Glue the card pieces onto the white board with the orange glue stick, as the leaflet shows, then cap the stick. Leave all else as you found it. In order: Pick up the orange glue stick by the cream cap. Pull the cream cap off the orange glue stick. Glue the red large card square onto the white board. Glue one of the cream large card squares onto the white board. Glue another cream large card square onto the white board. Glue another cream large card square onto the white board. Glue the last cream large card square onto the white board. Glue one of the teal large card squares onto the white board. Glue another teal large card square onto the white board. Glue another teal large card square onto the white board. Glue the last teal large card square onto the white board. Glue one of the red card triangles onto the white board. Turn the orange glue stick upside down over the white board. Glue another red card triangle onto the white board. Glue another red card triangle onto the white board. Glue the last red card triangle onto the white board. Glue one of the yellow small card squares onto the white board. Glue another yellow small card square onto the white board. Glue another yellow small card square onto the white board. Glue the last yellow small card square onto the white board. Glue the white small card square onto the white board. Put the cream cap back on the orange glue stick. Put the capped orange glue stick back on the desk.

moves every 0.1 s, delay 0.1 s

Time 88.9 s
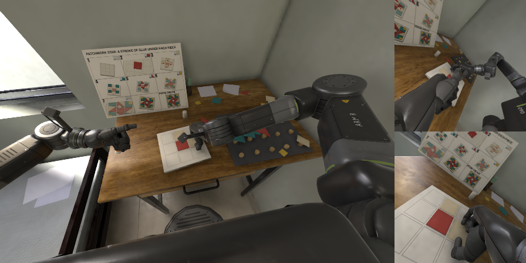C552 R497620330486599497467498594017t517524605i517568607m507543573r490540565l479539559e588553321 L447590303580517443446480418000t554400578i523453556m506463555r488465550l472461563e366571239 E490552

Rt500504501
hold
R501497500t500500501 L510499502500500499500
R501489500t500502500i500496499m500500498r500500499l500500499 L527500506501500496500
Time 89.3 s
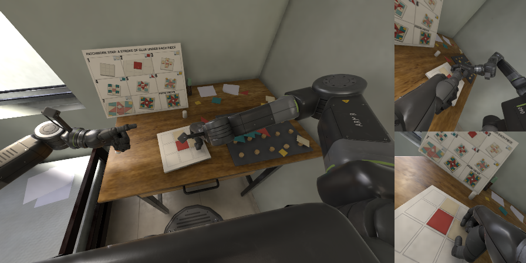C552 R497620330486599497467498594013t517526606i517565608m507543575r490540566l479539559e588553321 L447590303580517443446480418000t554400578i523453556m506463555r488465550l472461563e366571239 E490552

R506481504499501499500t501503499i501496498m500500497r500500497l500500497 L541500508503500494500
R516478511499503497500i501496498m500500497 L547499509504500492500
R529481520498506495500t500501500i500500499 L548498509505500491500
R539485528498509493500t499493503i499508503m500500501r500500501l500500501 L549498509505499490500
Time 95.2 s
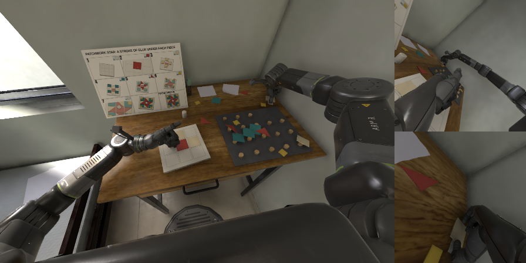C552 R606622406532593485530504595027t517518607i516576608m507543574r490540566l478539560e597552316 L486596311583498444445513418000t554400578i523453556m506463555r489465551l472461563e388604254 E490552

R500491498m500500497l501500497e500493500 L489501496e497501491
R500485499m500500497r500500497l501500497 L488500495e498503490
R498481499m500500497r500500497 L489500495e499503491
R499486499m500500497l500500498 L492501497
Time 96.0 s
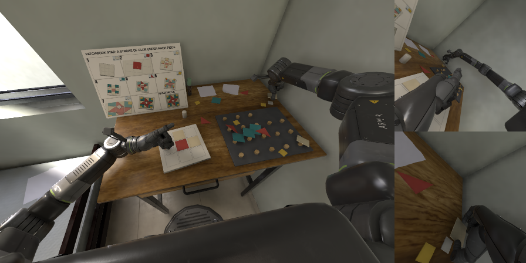C552 R607617406532593485530505595027t516518607i516576608m507543567r490540559l479540554e598549315 L480596309583498444445513418000t554400578i523453556m506463555r489465551l472461563e387604249 E490552

R493495495500499500500 L497497499
R482488488500497500500t500510497m500501498r500501498l500501498 L496492499
R470484480501495500500 L492486497498500502500
R459485472501493501500 L484483495497500507500
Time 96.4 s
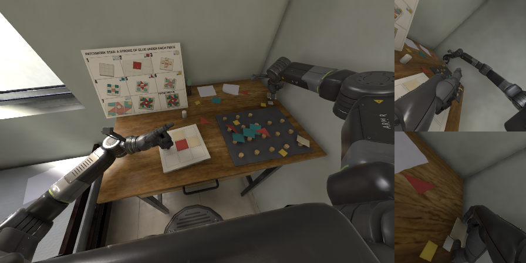C552 R602614403533593486528505596027t517518607i516577608m507544564r490541557l478541552e602546312 L480594309583498444445512417000t554400578i523453556m506463555r489465550l472461563e385602249 E490552

R453488468501492501500i502489496m500501499r499501499 L472484493495500512500
R450491467500492501500 L459489492493500515500
R449493468500492501500 L451495490492501515500
R449494468500493501500 L447498490493501515500
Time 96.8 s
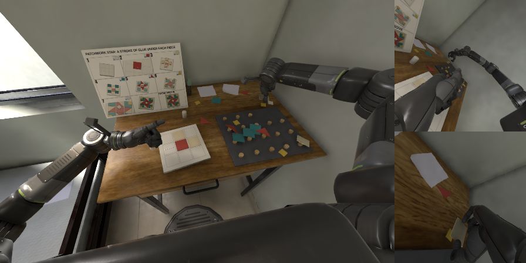C552 R584610392533594491517503598028t516518607i516577608m507545563r490542556l478541551e607542308 L467590307583507444444496417000t554400578i523453556m506463555r489465550l472461563e374589244 E490552

R449495468500494501500 L451498491494501513500e480466482
R449496467500494500500 L458498492496500510500e485471484
R450497467500494500500 L472498494497500506500
R451497467500494500500 L486498496
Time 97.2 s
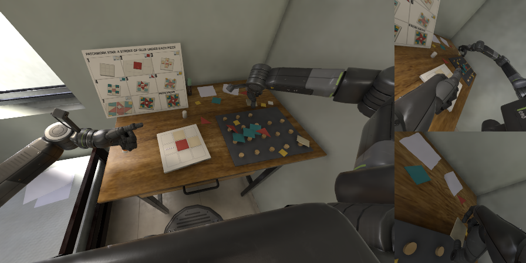C552 R564609379534594495508502600028t516518607i516577608m507545563r490542556l478541551e606541310 L449590303581516443446480418000t554400578i523453556m506463555r489465550l472461563e368578238 E490552

R450497467500494501500e483495512 L497499498500501500500
R451498468499495501500e479493514
R451499468499495500500
R451499467500494500500
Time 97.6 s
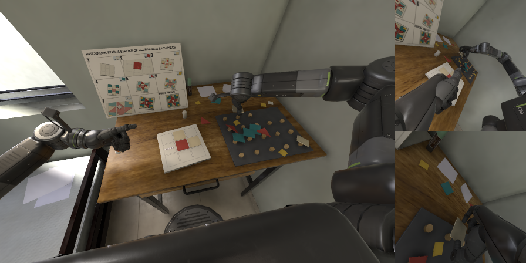C552 R546608368533594498501502600028t516518607i516577608m507545563r490542556l478541551e600539313 L447590303580516443446479418000t554400578i523453556m506463555r489465550l472461563e368577237 E490552

R451499467500494500500
R451499468500494500500
R451499468500495500500
R451500468500495500500
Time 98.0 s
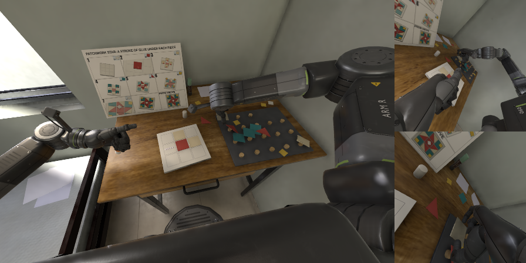C552 R524608354534594501492502600028t516518607i516577608m507545563r490542556l478541551e583538322 L447590303580516442446480419000t554400578i523453556m506463555r489465550l472461563e368577238 E490552

R451501467500494500500
R451501467500493500500
R452501468501493500500
R452502468501493500500
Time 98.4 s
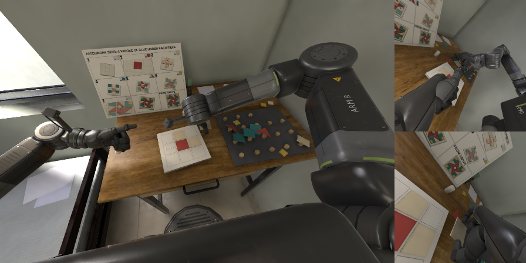C552 R504608341534594505483501599028t516518607i516577608m507545563r490542556l478541551e564539327 L447590303580516442446480419000t554400578i523453556m506463555r489465550l472461563e368577238 E490552

R452504467500493500500
R452504468500492499500
R456506470500491499500
R463509474501492500500
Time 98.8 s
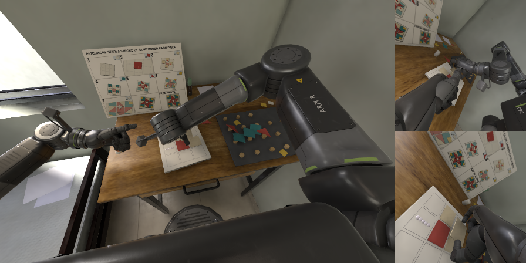C552 R486610330534594508475501597028t516518607i516577608m507545563r490542556l478541551e548541328 L447590303580516442446480419000t554400578i523453556m506463555r489465550l472461563e369577238 E490552

R476509482501495500500
R489504491
hold
R502499500
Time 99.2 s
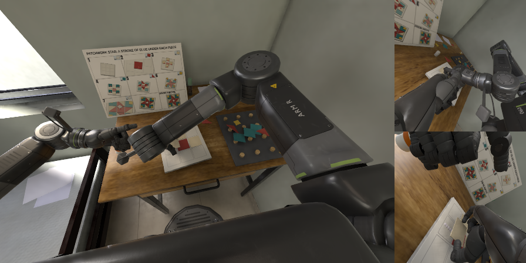C552 R475613323534593512467500594028t516518607i516577608m507545563r490542556l478541551e536543326 L448590303580516442446480419000t554400578i523453556m506463555r489465550l472461563e369578238 E490552

hold
hold
hold
R502499499
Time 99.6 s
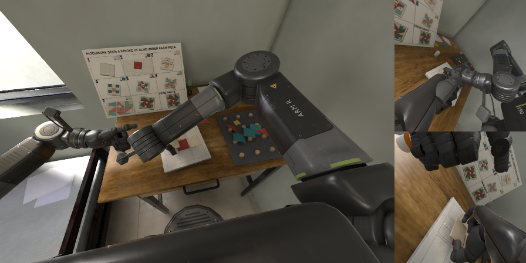C552 R475613323534593512467500594028t516518607i516577608m507545563r490542556l478541551e536543326 L448590303580516442446480419000t554400578i523453556m506463555r489465550l472461563e369577238 E490552

L502499499
hold
hold
hold
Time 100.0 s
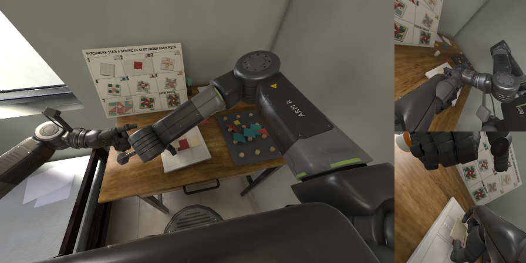C552 R476613323534593512467500594028t516518607i516577608m507545563r490542556l478541551e536543326 L448590303580516442446480419000t554400578i523453556m506463555r489465550l472461563e369578238 E490552

R497504498500503500500
R493509496500505500500e488516498 Le500500499
R492512495e489522498
R495511496e494519499
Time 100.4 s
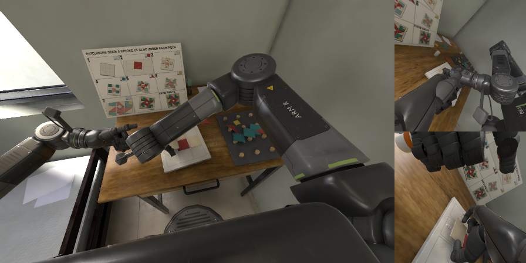C552 R473616322535593510471500596028t516518607i516577608m507545563r490542556l478541551e533548325 L448590303580516442446480419000t554400578i523453556m506463555r489465550l472461563e369578238 E490552

R498509498e497517499
R500507499e501516500
Re501509500
Rt500507498i501492497r500501500
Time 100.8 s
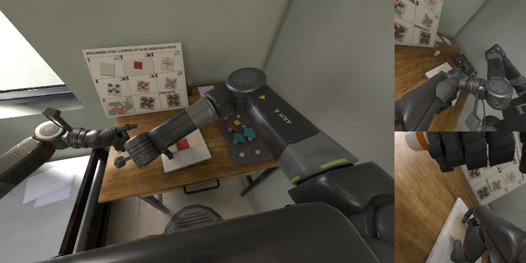C552 R472619321535593510471500596028t516518607i516577608m507545563r490542556l478541551e533553325 L448590303580516442446480419000t554400578i523453556m506463555r489465550l472461563e369578238 E490552

R501499499t500503499i500497499
R501498499t500499500i500501500r500499500e501506500
R501497499r500499500e502509500
R502496499t500501499i500498499m500498511r500498510l501498509e502509500
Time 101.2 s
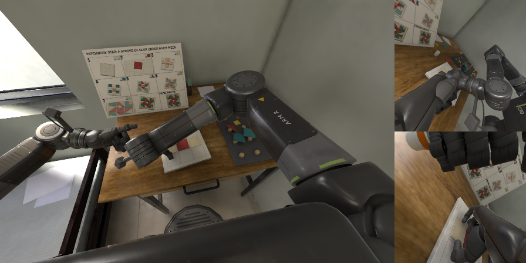C552 R472619321535593510471500596028t516518607i516577608m507545563r490542556l478541551e533555325 L448590303580516442446480419000t554400578i523453556m506463555r489465550l472461563e369578238 E490552

R503496500t501506499i501494499m500498510r500499508l501498507e501502500
R504498500t501509498i501491498m500499505r500500504l500499503e502496501
R504498501t500504500i500497501m500501504r500500503l500500503e499493500
Rt501506500i500496501
